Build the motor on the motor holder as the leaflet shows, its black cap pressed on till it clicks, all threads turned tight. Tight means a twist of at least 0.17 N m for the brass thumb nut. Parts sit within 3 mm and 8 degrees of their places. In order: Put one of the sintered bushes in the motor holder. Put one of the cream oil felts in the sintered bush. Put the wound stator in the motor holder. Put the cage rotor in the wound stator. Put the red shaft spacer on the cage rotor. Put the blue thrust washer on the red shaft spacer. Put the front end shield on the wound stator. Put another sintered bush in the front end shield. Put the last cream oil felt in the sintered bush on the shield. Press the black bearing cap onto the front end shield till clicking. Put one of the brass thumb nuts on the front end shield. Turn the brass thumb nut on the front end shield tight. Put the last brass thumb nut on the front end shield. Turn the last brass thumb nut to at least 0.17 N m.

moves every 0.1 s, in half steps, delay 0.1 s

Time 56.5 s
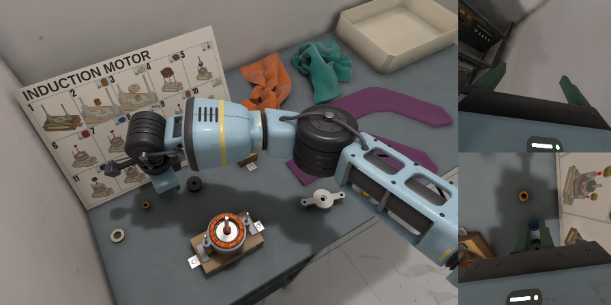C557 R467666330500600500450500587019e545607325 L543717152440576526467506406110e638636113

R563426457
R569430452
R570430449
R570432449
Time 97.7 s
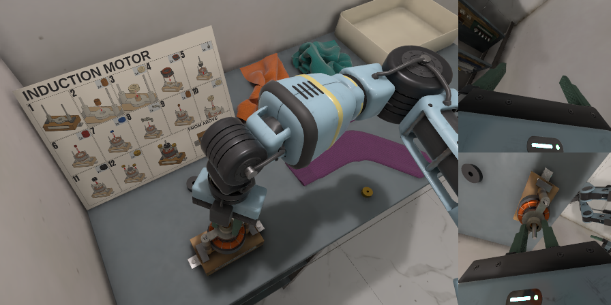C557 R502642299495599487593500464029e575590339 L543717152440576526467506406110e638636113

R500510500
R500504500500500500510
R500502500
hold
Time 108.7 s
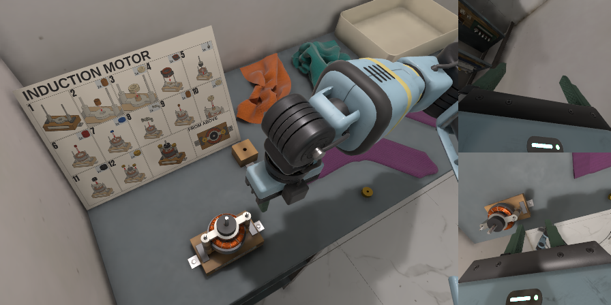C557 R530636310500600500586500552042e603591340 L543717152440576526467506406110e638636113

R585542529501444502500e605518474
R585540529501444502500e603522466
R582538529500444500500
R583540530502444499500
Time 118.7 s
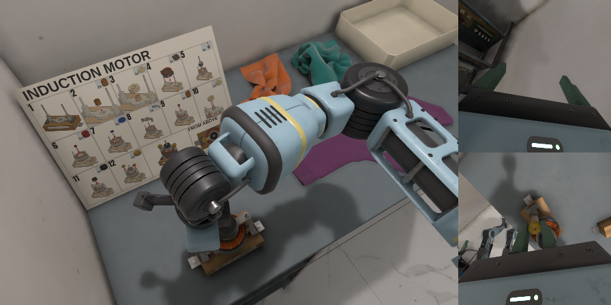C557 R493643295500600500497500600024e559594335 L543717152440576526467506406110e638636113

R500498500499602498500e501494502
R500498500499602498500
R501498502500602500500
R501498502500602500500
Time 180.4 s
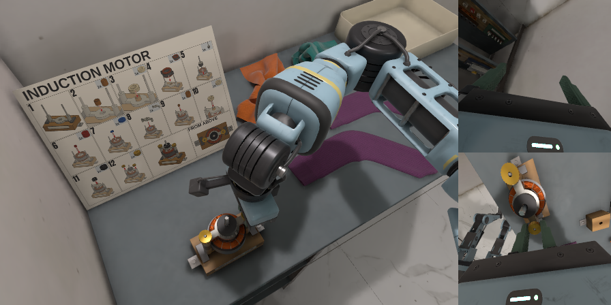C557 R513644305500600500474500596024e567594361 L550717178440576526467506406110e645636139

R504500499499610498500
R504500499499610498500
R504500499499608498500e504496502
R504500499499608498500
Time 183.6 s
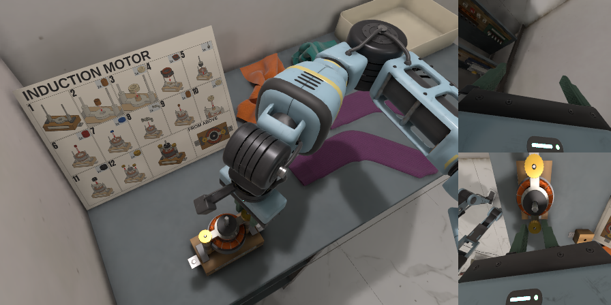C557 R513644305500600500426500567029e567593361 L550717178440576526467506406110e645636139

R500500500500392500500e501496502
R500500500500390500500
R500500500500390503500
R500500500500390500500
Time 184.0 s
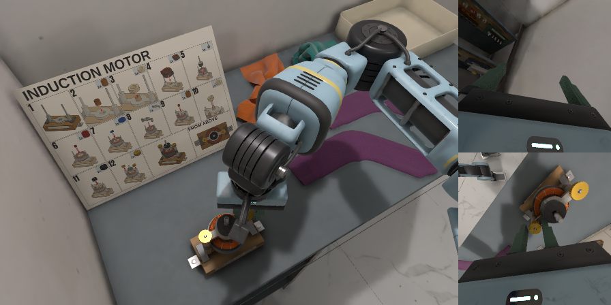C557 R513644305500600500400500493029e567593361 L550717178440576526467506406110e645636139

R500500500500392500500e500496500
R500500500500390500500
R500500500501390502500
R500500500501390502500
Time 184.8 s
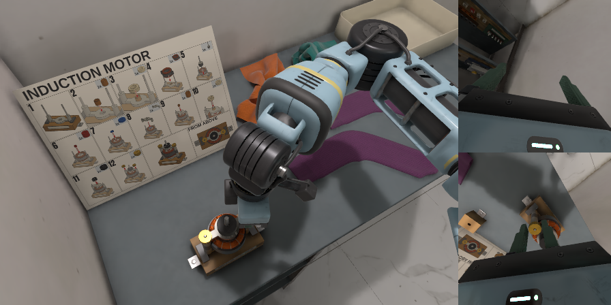C557 R513644305500600500513500401029e567593361 L550717178440576526467506406110e645636139

R500500500501428502500
R500500500500472500500
hold
R500500500500500500492
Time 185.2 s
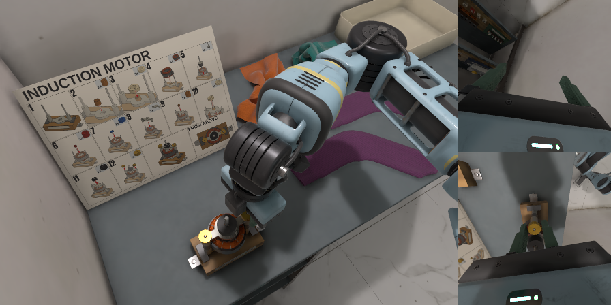C557 R513644305500600500562500421029e567594361 L550717178440576526467506406110e645636139

hold
hold
hold
R502500499500504500500
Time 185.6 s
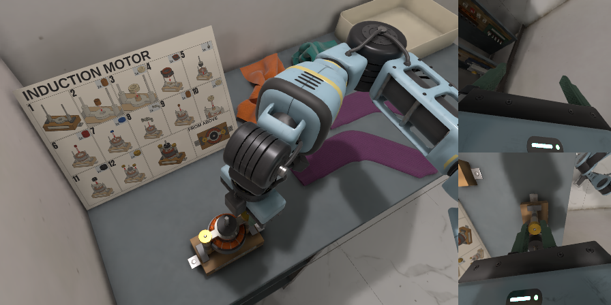C557 R513644306500600500562500422024e567594361 L550717178440576526467506406110e645636139

R502500499500536500495
R502500499499578498500e500494500
R500500500499604498500
R500500500499608498500
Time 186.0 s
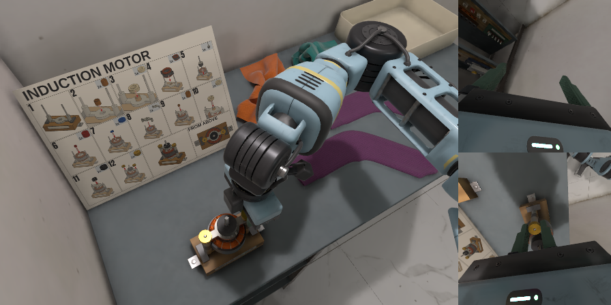C557 R513644306500600500537500407024e567593361 L550717178440576526467506406110e645636139

R500500500499610498500
R500500500500610500500e501496502
R500500500500608500500
R500500500500610500500
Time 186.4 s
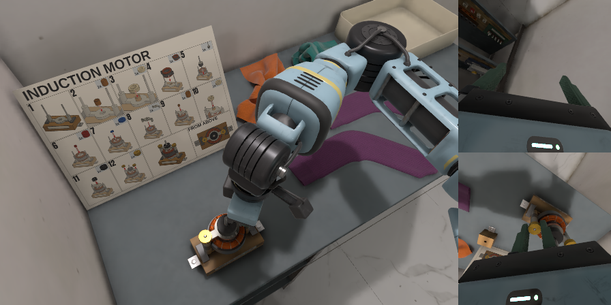C557 R513644305500600500458500409024e567593361 L550717178440576526467506406110e645636139

R501500502499610498500
R501500502499610498500
R501500502500610500500e500494500
R501500502500610500500
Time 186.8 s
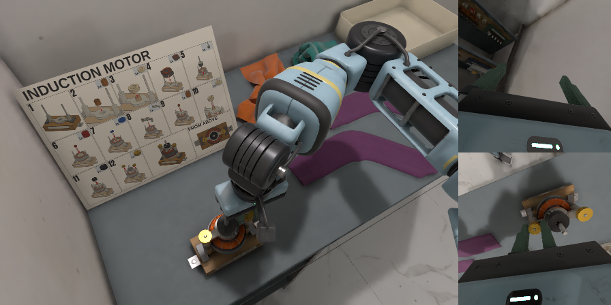C557 R513644305500600500405500468024e567594361 L550717178440576526467506406110e645636139

R501500502500610500500
R501500502499610498500
R504500502499608498500
R504500502500610497500e500496500
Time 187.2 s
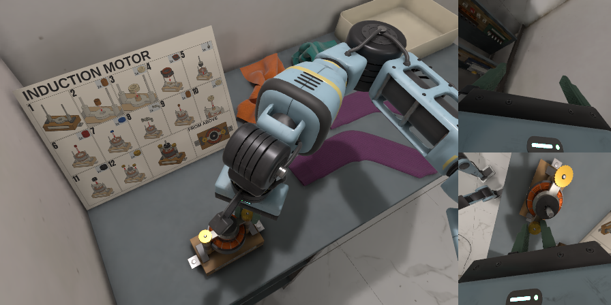C557 R513644305500600500412500547024e567593361 L550717178440576526467506406110e645636139

R504500502500610497500
R503500500500610497500
R503500500499610498500
R503500500499608498500e504496502
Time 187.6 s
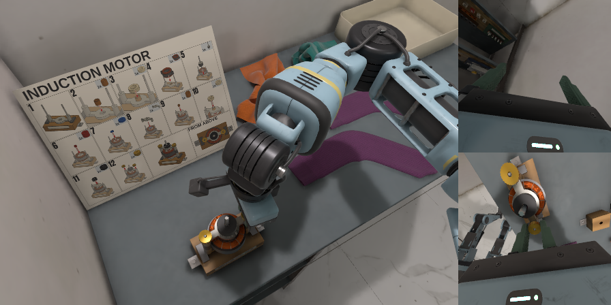C557 R513644305500600500474500597024e567593361 L550717178440576526467506406110e645636139

R503500500499608498500
R504500499499608498500
R504500499499610498500
R504500499499610498500e500496500
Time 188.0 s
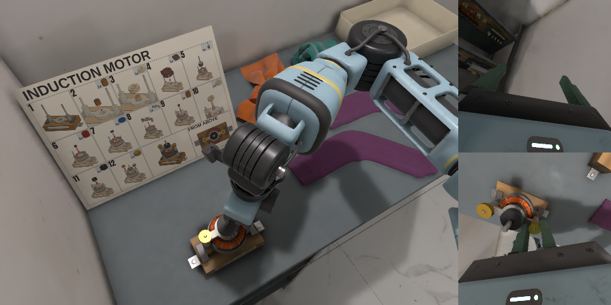C557 R513644306500600500552500585024e567593361 L550717178440576526467506406110e645636139

R504500499499608498500
R504500499499608498500
R502500499499610498500
R502500499499606498500
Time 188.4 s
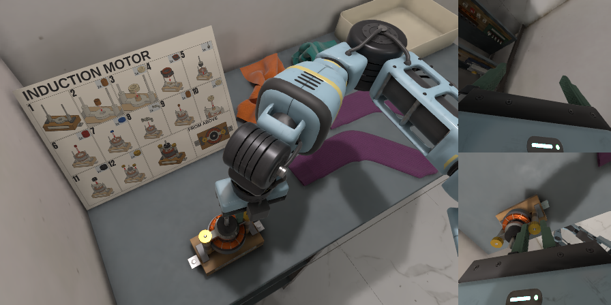C557 R513644306499600500598500520024e567593361 L550717178440576526467506406110e645636139

R502500499499572498500
R502500499499530498500
hold
hold
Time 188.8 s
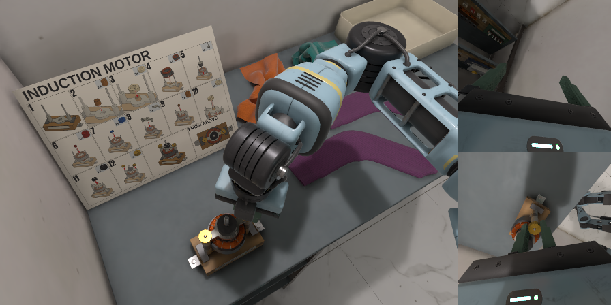C557 R513644306500600500595501468024e567594361 L550717178440576526467506406110e645636139

R502500499499500498510
R502500499499500498505
hold
hold
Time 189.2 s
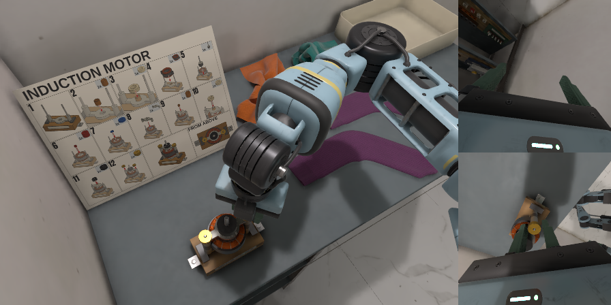C557 R513644305500600500595500467031e567594361 L550717178440576526467506406110e645636139

R500500500500496500500e501492502
R500500500500464500500
R500498500501424502500
R500500500501404502500
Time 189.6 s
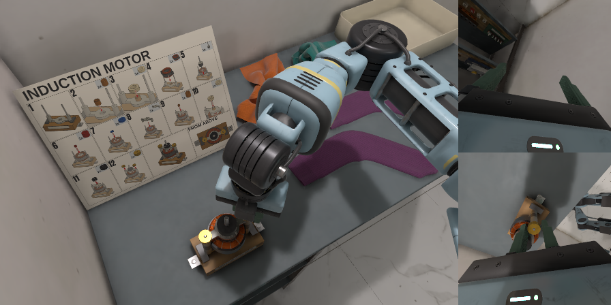C557 R513644305500600500597500478029e567593361 L550717178440576526467506406110e645636139

R500500500500398500500
R500500500500396500500e500496500
R500500500500396500500
R500500500500398500500
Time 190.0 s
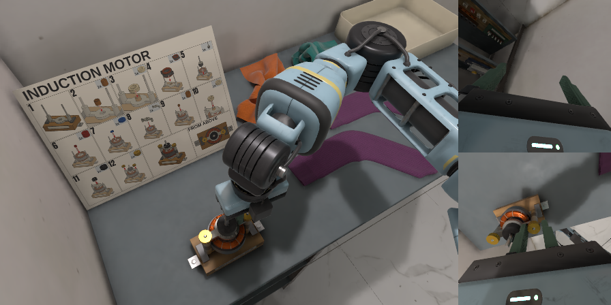C557 R513644305500600500587500549029e567593361 L550717178440576526467506406110e645636139

R500500500500398500500
R500500500500396503500e504496502
R500500500500396503500
R500500500500398500500
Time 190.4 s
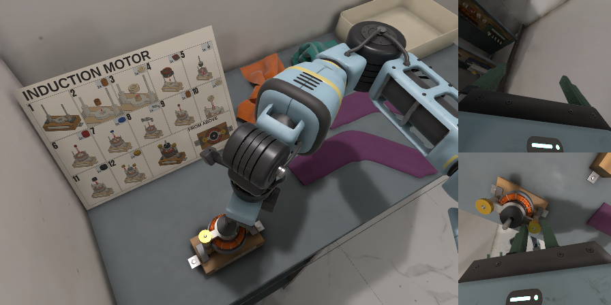C557 R513644305500600500528500596029e567593361 L550717178440576526467506406110e645636139

R500500500500398500500
R498500501500396500500
R500500500501396502500e501496502
R500500500501396502500
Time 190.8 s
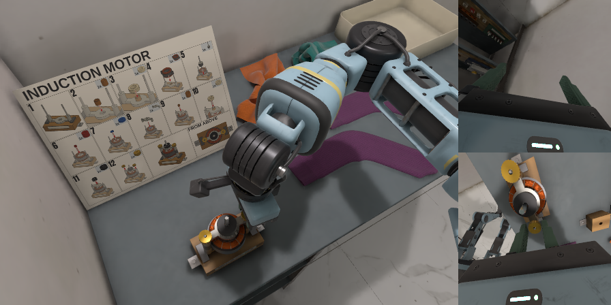C557 R513644305500600500454500589029e567594361 L550717178440576526467506406110e645636139

R500500500500396500500
R500500500500398500500
R500500500500398500500e501496502
R500500500500396500500
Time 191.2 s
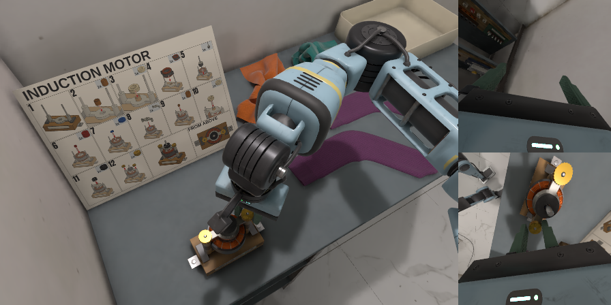C557 R513644305500600500405500532029e567594361 L550717178440576526467506406110e645636139

R500500500500398500500
R500500500498398501500
R500500500501400502500e500496500
R500500500501430502500
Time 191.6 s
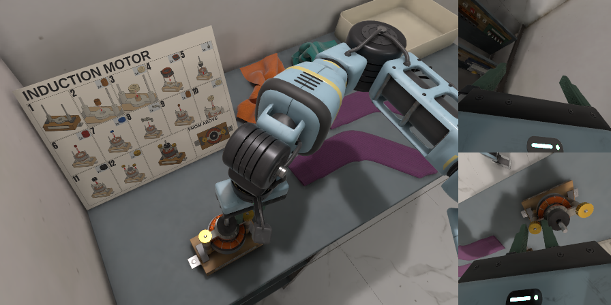C557 R513644305500600500410500457029e567594361 L550717178440576526467506406110e645636139

hold
hold
R500500500500500500492
hold
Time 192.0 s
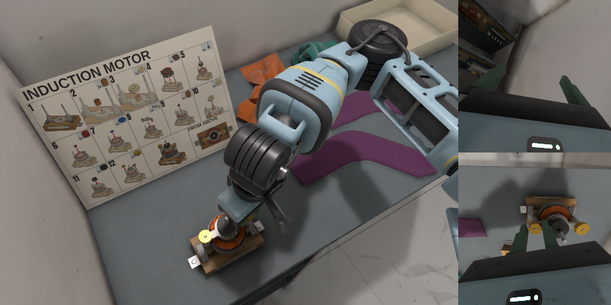C557 R513644305500600500427500432029e567593361 L550717178440576526467506406110e645636139

hold
hold
R501500502500504500496
R501500502499534498500
R501500502499574498500
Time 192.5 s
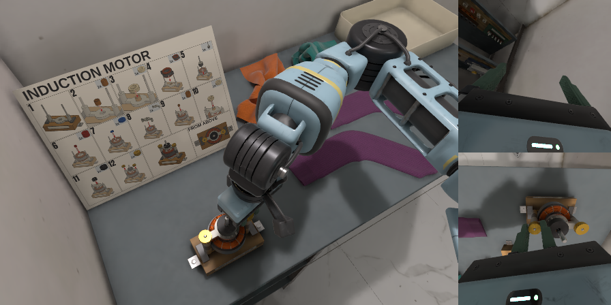C557 R513644305500600500427500432024e567593361 L550717178440576526467506406110e645636139

R501500502500598500500
R501500502500606500500
R501500502499606498500e499494498
R501500502499604498500
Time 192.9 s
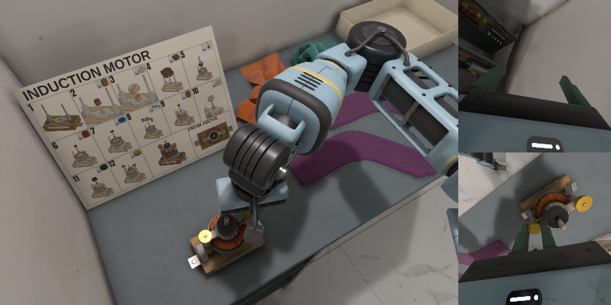C557 R513644305500600500401500489024e567594361 L550717178440576526467506406110e645636139

R501500502500604497500
R504500502500606497500
R504500502499604498500
R504500502499604498500e503496500
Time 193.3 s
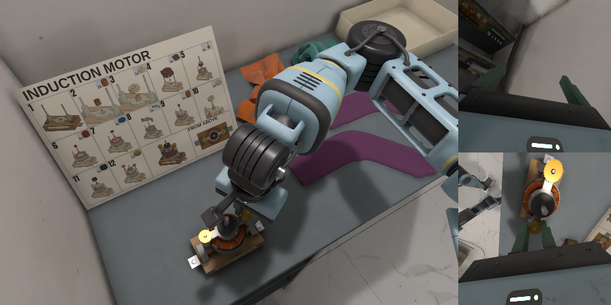C557 R513644305500600500421500561024e567593361 L550717178440576526467506406110e645636139

R503500500500604497500
R503500500500604497500
R503500500499604498500
R503500500499604498500
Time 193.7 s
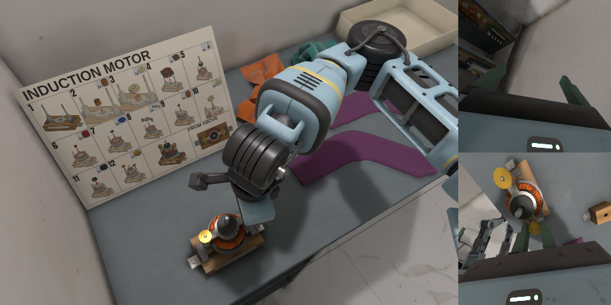C557 R513644305500600500486500599024e567593361 L550717178440576526467506406110e645636139

R504500499499604498500e504496502
R504500499499604498500
R504500499499604498500
R504500499499604498500
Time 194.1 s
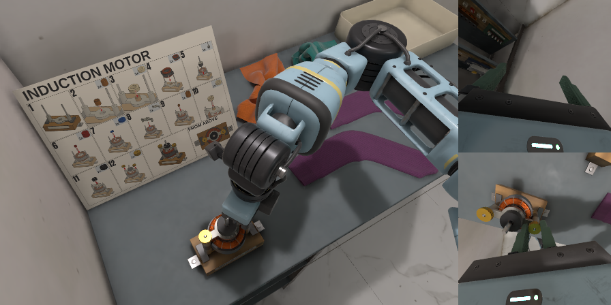C557 R513644306499600500559500581024e567593361 L550716178440576526467506406110e645636139

R504500499499604498500e500496500
R503500497499604498500
R503500497499604498500
R502500499499600498500
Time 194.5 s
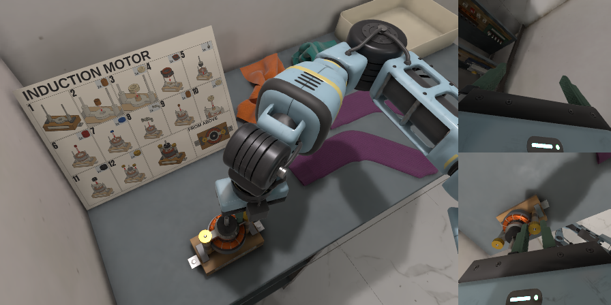C557 R513644306499600501599500517024e567593361 L550717178440576526467506406110e645636139

R502500499497568500500
R502500499497528500500
R502500499499506498500
hold
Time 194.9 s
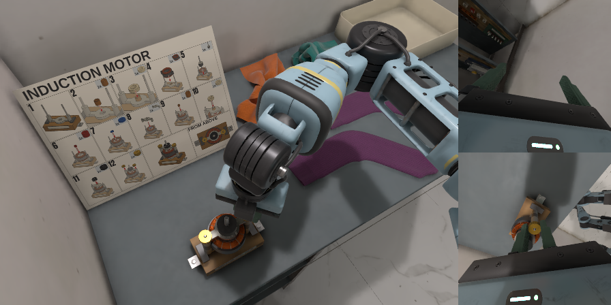C557 R513644306499600500595501468024e567594361 L550717178440576526467506406110e645636139

R502500499499500498510
R502500499499500498505
R500500500500496500500
R500500500500466500500
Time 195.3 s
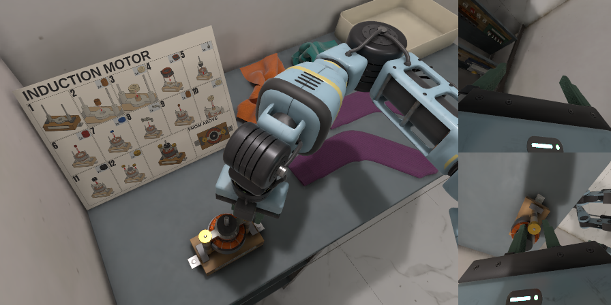C557 R513644305500600500595500468029e567594361 L550717178440576526467506406110e645636139

R500500500500430500500e501494502
R500500500500408500500
R500500500501404502500
R500500500501402502500
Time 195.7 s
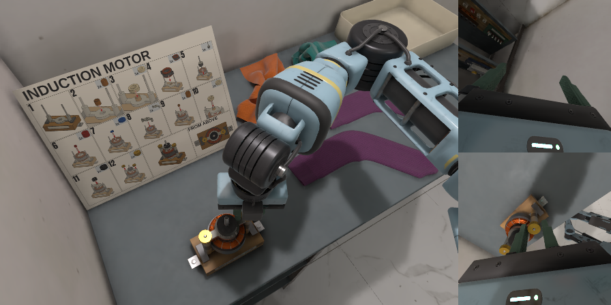C557 R513644305500600500599500511029e567593361 L550717178440576526467506406110e645636139

R500500500501402502500
R500500500500402500500e501496502
R500500500500402500500
R500498500500402500500
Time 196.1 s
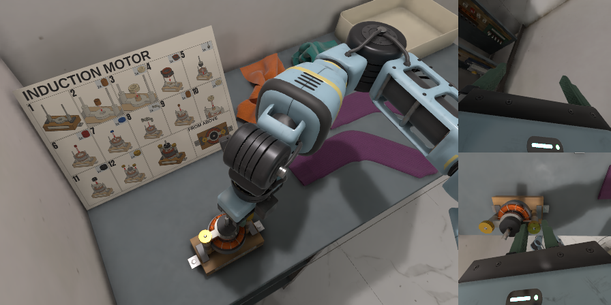C557 R513644305500600500567500574029e567593361 L550717178440576526467506406110e645636139

R500500500500404500500
R500500500501404502500e501496502
R500500500501406502500
R500500500500434500500
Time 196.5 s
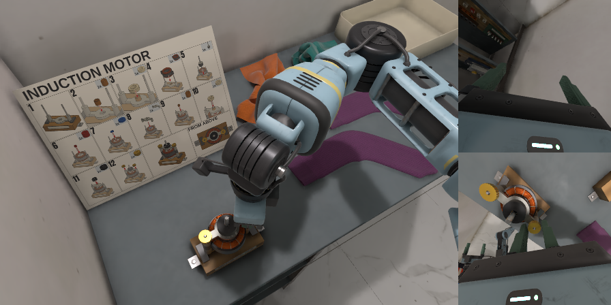C557 R513644305500600500501500600029e567593361 L550717178440576526467506406110e645636139

hold
R500500500500496500500
R500500500500500500492
hold
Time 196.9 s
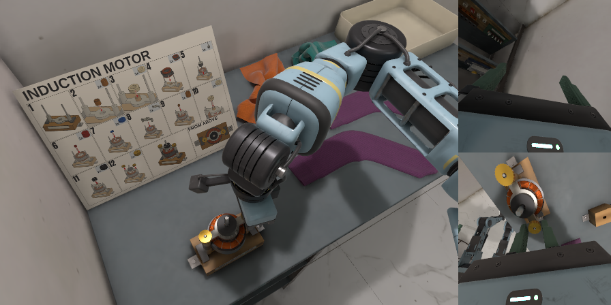C557 R513644305500600500472500596029e567593361 L550717178440576526467506406110e645636139

hold
hold
R500500500500502500495
R500500500500532500500
R500500500500568500500
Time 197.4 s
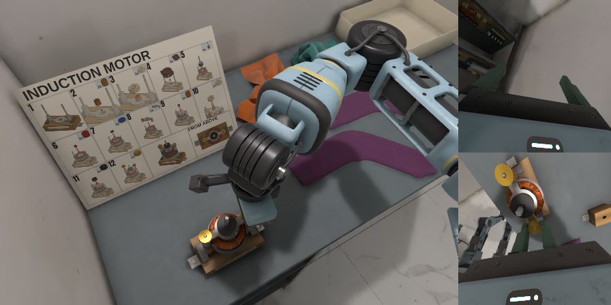C557 R513644306500600500473500596024e567593361 L550717178440576526467506406110e645636139

R500500500500588500500
R500500500500592500500e500496500
R500500500500588500500
R500500500499584498500
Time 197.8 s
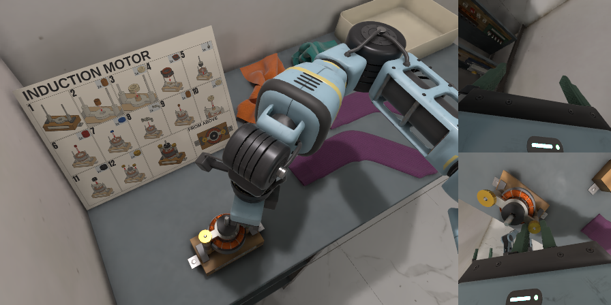C557 R513644305500600500530500595024e567593361 L550717178440576526467506406110e645636139

R500500500499580498500
R500500500500580500500
R501500502500580500500e504496502
R501500502500576500500
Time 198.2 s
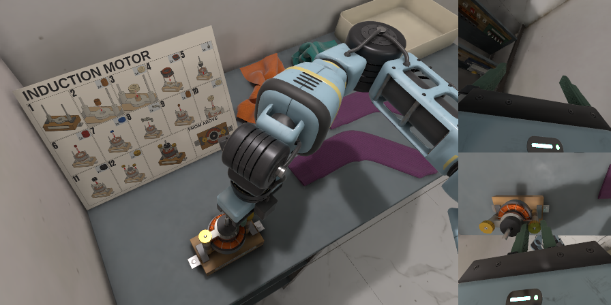C557 R513644305500600500579500562025e567594361 L550717178440576526467506406110e645636139

R501500502500552500500
R501500502500524500500
hold
hold
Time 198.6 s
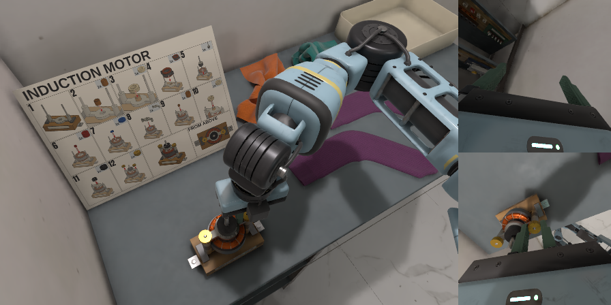C557 R513644305499600500596501528024e567593361 L550717178440576526467506406110e645636139

R501500502500514497500
R501500502499528498500
R501500502500522500500
hold
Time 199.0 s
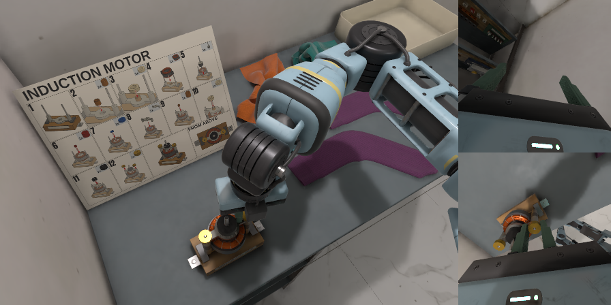C557 R513644305500600499598500518024e567593361 L550717178440576526467506406110e645636139

hold
R503500500500514500500
R503500500500528500500
R503500500500522500500
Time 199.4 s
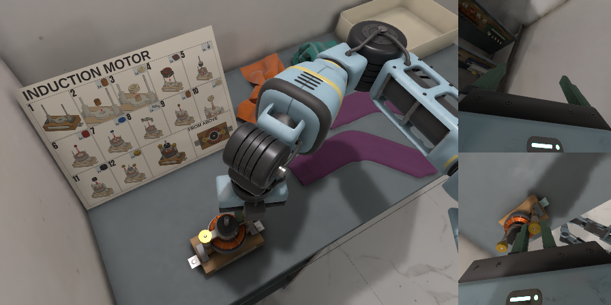C557 R513644305500600500599500510024e567593361 L550717178440576526467506406110e645636139

hold
hold
R503500500500516497500
R503500500500528497500
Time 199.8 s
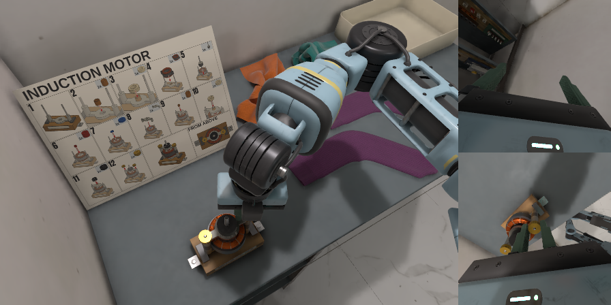C557 R513644305499600500600501501024e567594361 L550717178440576526467506406110e645636139

R503500500500522500500
R501500502500510500500
hold
hold
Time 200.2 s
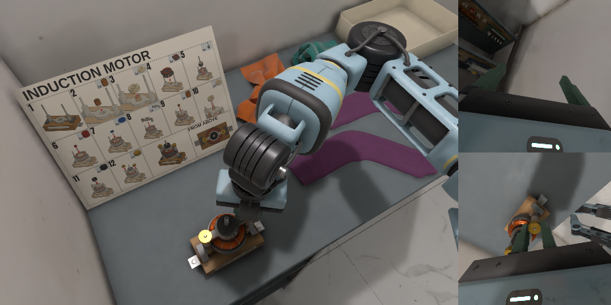C557 R513644305499600500599500487024e567594361 L550717178440576526467506406110e645636139

R503500500500516500500
R503500500500530500500e500494500
R503500500499522498500
R503500500499508498500
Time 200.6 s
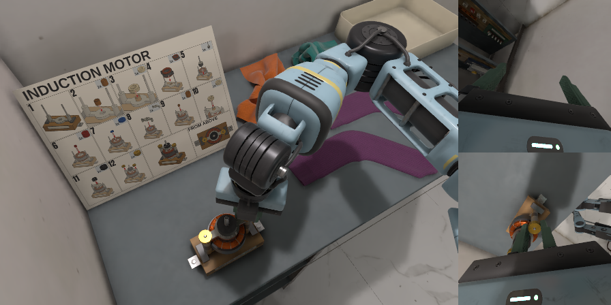C557 R513644305499600500597501476024e567593361 L550717178440576526467506406110e645636139

hold
hold
R503500500502516499500
R503500500502530499500
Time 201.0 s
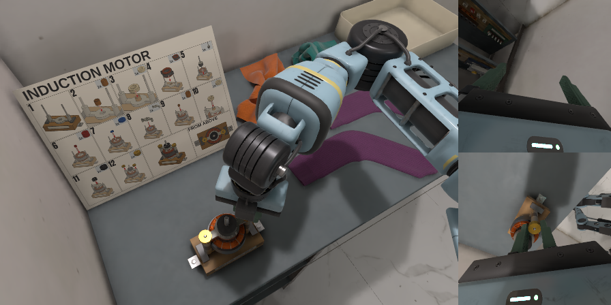C557 R513644305500600499596500473024e567593361 L550717178440576526467506406110e645636139

R502500499500522500500
hold
hold
R502500499499500498510
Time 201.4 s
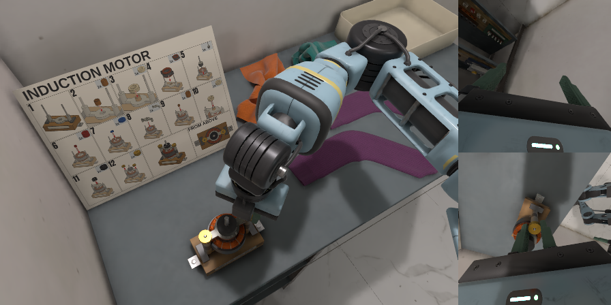C557 R513644306499600500592501460024e567593361 L550717178440576526467506406110e645636139

R502500499499500498505
R500500500500492500500
R500500500500456500500
R500500500500420500500
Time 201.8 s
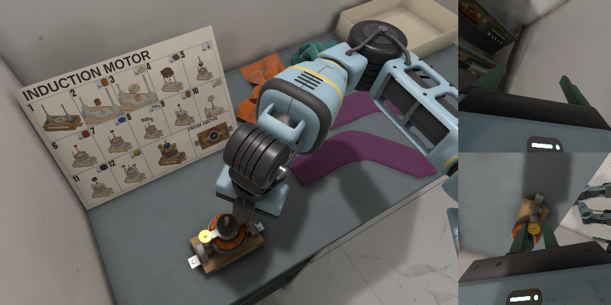C557 R513644305500600500592500462029e567593361 L550717178440576526467506406110e645636139

R500500500501402502500e500496500
R500500500501396502500
R500500500500396500500
R500502500500396500500
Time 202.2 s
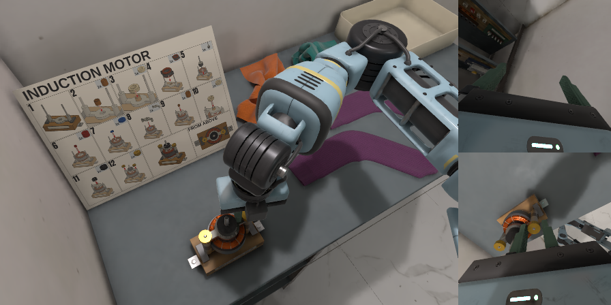C557 R513644305500600500596500528029e567593361 L550716178440576526467506406110e645636139

R500500500500396503500e503496500
R500500500500396503500
R500498500500396500500
R500500500500398500500
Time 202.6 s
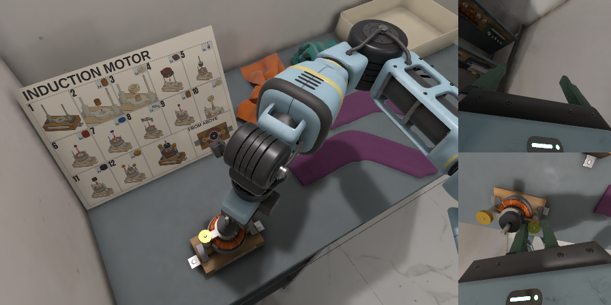C557 R513644305500600500549500587029e567593361 L550716178440576526467506406110e645636139

R500500500501398502500
R500500500501396502500e501496502
R500500500500396500500
R498500501500396500500
